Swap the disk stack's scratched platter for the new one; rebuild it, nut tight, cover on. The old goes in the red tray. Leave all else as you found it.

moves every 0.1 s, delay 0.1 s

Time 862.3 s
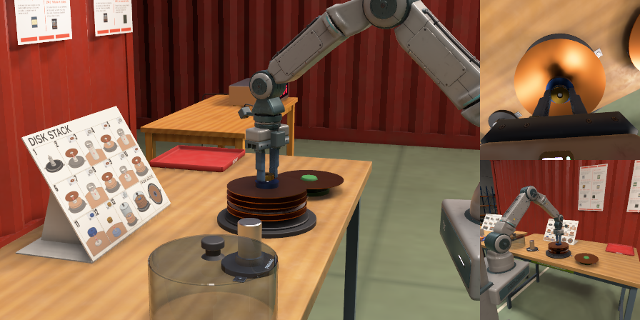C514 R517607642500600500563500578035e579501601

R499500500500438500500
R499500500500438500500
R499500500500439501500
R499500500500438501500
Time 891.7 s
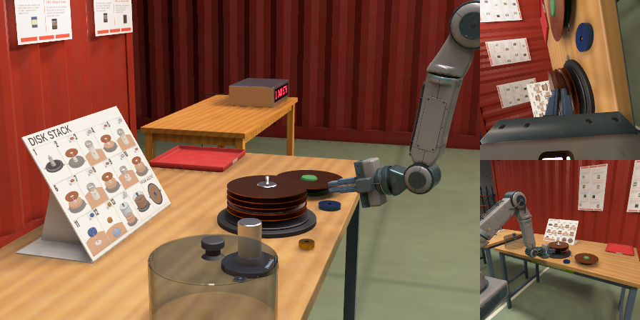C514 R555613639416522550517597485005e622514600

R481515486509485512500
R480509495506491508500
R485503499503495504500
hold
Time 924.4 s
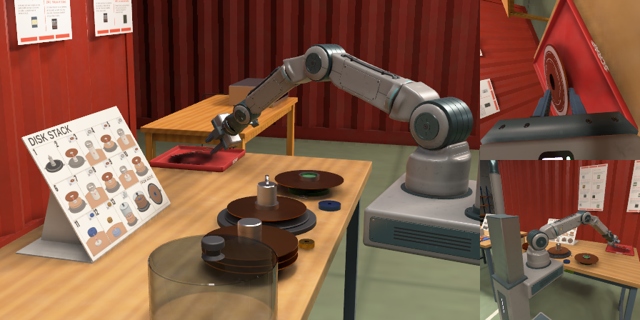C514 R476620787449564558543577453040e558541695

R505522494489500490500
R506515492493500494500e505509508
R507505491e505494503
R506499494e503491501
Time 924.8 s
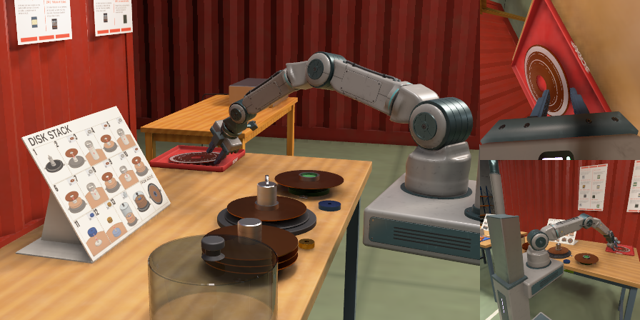C514 R478628784457576549551565444040e560547699

Re500496500
hold
hold
hold
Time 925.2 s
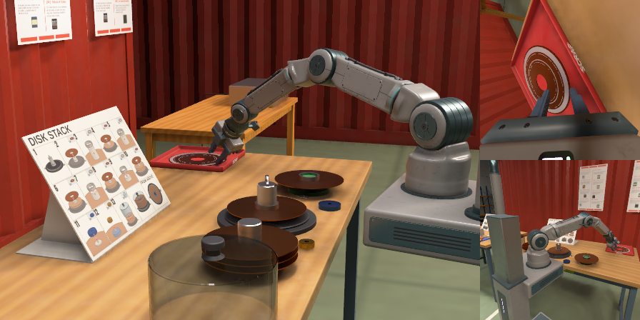C514 R480628783457576549551565444040e561545699

hold
R503493496
R507485493
R510474489500500500500
R512471487
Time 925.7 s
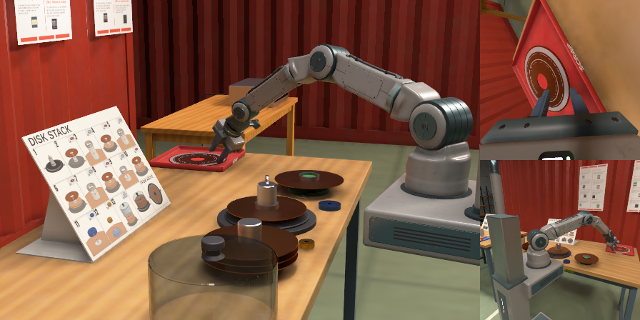C514 R481625782457576549551565444040e562540698

R511473488
R509479490
R506489495
hold
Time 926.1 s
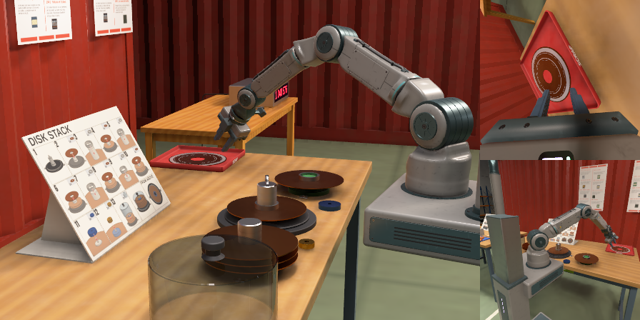C514 R485614777457576549551565444040e565528694

hold
hold
R499499500 B497500499
B489500500
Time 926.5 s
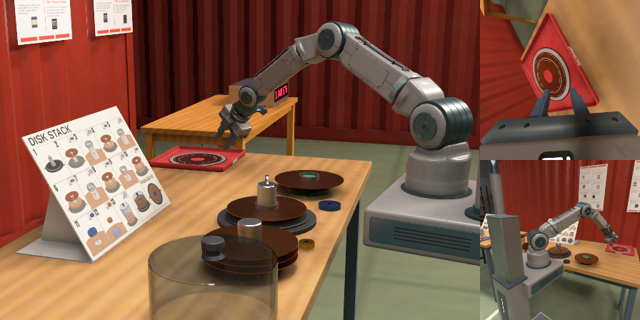C514 R486614777457576549551565444040e566527694

B477500500
B464500500
B453500500
R501499499 B444500500
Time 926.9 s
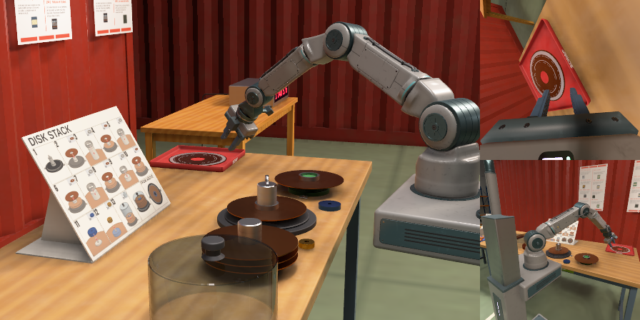C514 R492614773457576549551565443040e573527690

B437500500
B433500500
B431500501
B432500501
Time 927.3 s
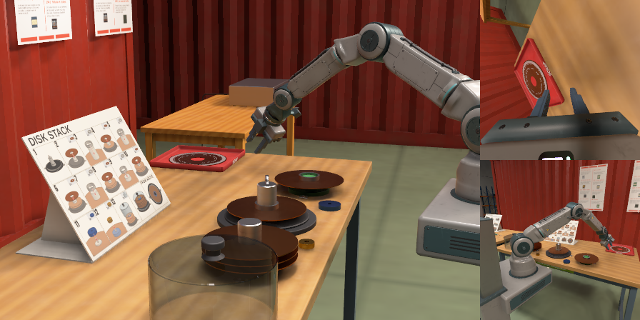C514 R514613761457576549551565444040e595527678

B435500501
B441500500
B449500500
B459500500
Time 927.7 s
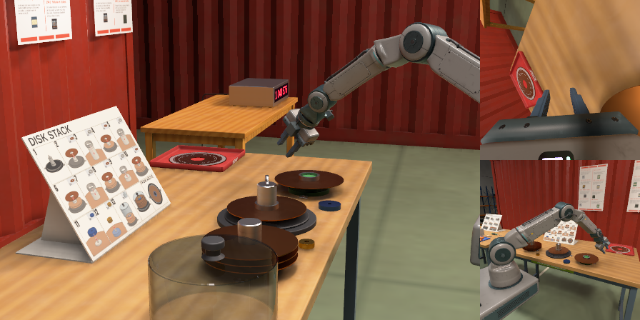C514 R538613748457576549551565444040e618527665

B470500501
B483500501
hold
hold
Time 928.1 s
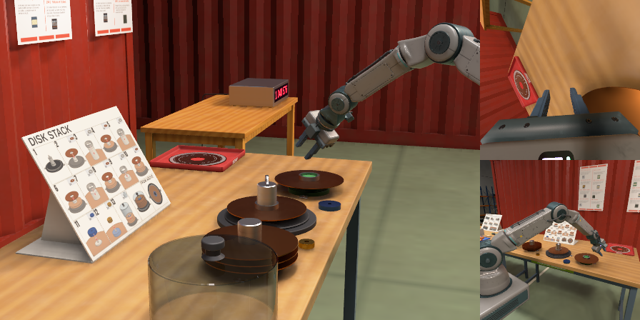C514 R550613741457576549551565444040e630527659

hold
hold
hold
hold
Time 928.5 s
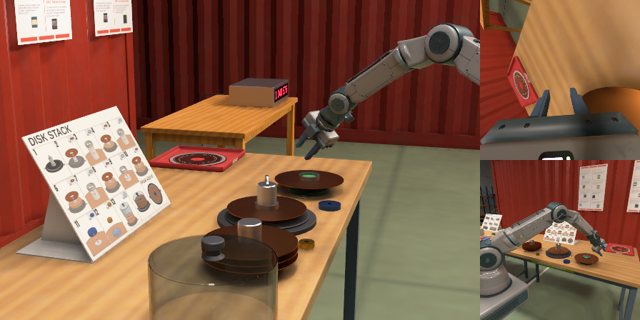C514 R549613742457576549551565444040e630527659

R510499492503499503476
R521498483505497507500
R532497472508496512500
R539498467510495515500
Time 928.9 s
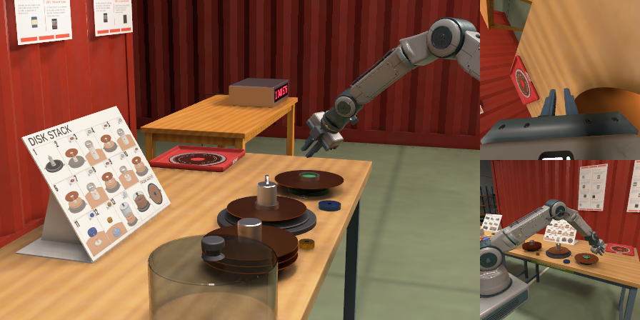C514 R553613738453572551549569447016e632521656

R541500462511493516500
R541501461512491517500
R540506461513489518500e512500509
R537511460513487520500e508515520
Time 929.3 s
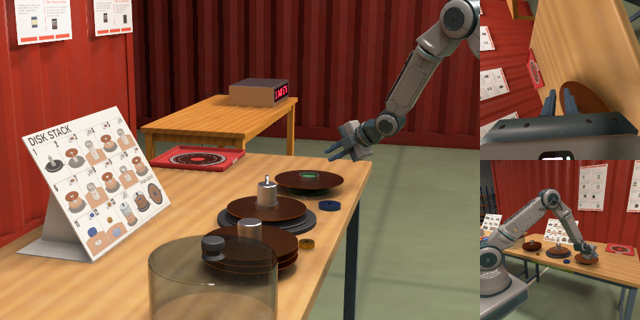C514 R569613723434551555536586464016e636510651

R529517459514484520500e505533532
R522522461514482520500
R514525465513482519500
R508524471511484517500
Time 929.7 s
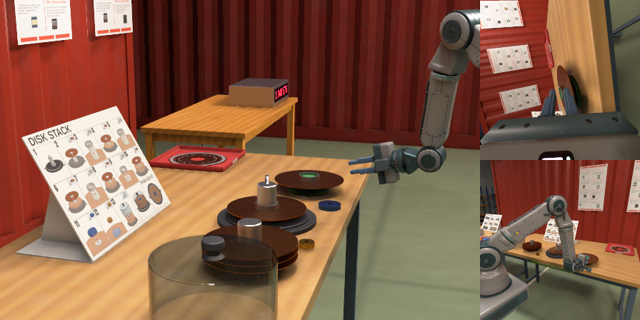C514 R581619707414521546517598488016e639521661

R497517482508488512500
R488510493504493506500
R488504498502497503500
hold
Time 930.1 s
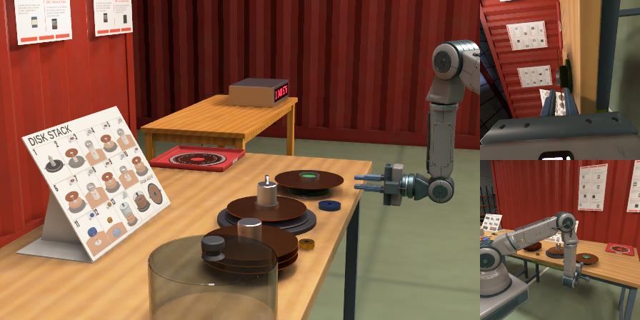C514 R581626699405501532501600501016e638538670

hold
R500500501
R498500501
R494500502
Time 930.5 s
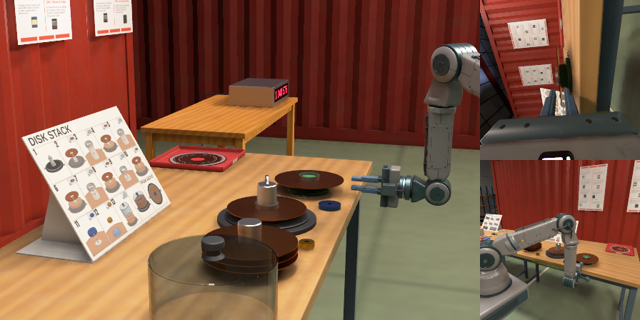C514 R580626699405499531500600501016e638539670

R490500503500499499500
R487500504
R486499504
R486499504
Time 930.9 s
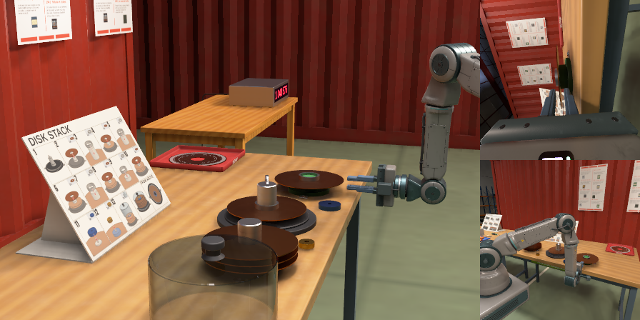C514 R576626700405500530501600501016e637539670

R486500504
R486500505
R486500504
R491500502e494501497
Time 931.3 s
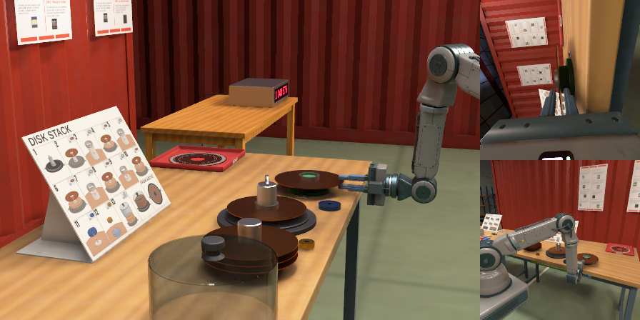C514 R570626702405500530501600501016e635540669

hold
hold
hold
R500499501500500500484
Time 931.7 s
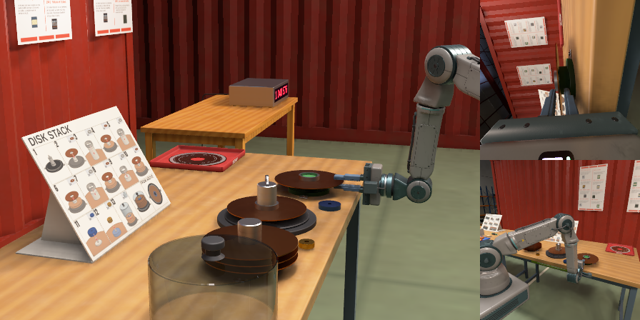C514 R568626702405500530501600501016e633540668

hold
R500500500
hold
hold
hold
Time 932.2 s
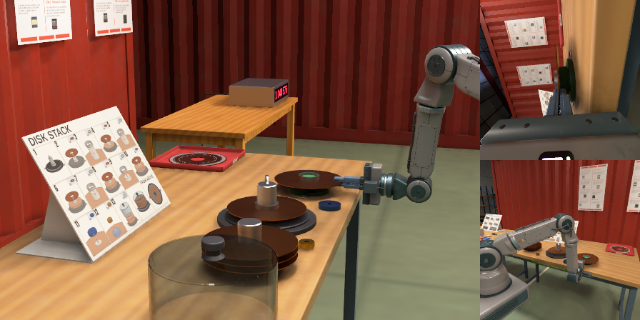C514 R568626703405500530500600501002e633540668

R501494500
R501488499
R499482498
R497481495
R494482489
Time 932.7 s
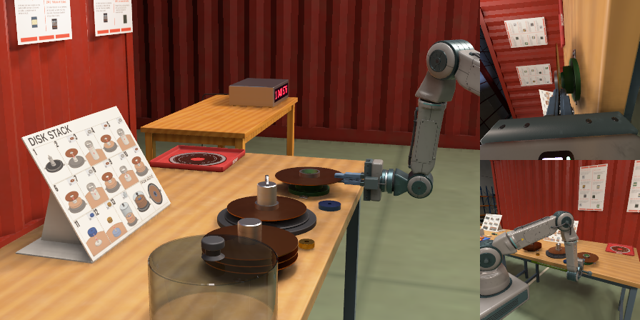C514 R568622702405501530501600501002e634536667

R492484484500500502500
R490486480
R489487480
R490487479
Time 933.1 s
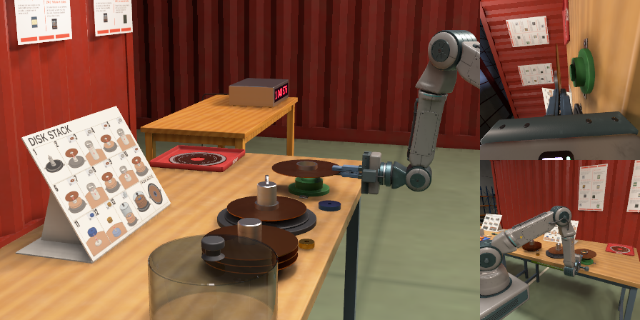C514 R565616697405500531500600501002e634530664

R490486480e493487486
R489487480
R489487479
R489488479
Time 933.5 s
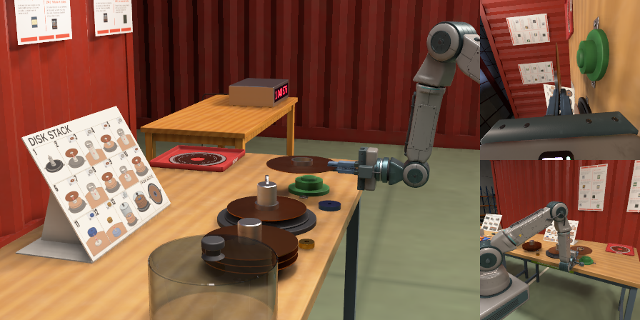C514 R561611688405500530500600501002e631525658

R490488479
R489489479
R489489479
R489490478
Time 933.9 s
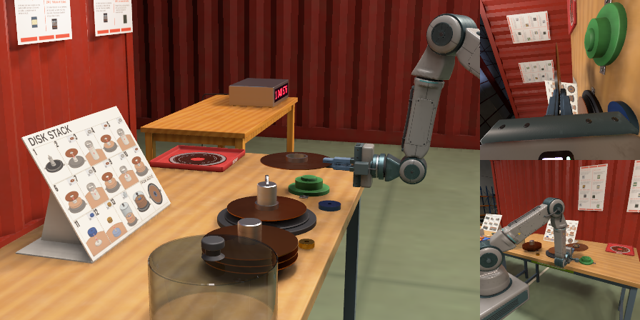C514 R556606680405500531500600501002e629520654

R489491478
R489492478
R489493478
R489494477
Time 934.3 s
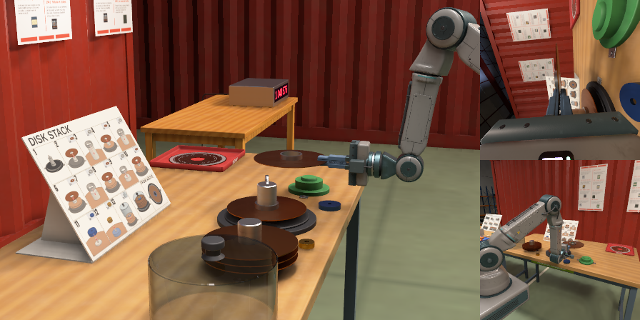C514 R551602671405500531500600501002e627517649

R489494477
R488495477e490496486
R488496477
R488498477
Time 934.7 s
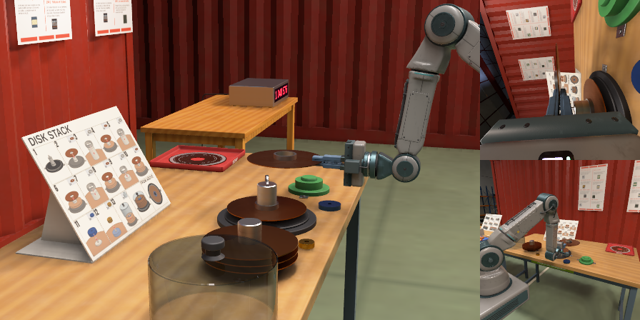C514 R547600662405500531500600501002e624515644

R489499477
R489499477
R488499476
R488500477
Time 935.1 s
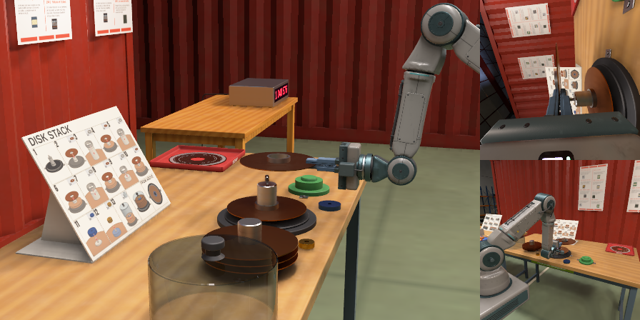C514 R542600652405500530500600501002e620515639

R488500477
R489500478
R489500478
R491503483
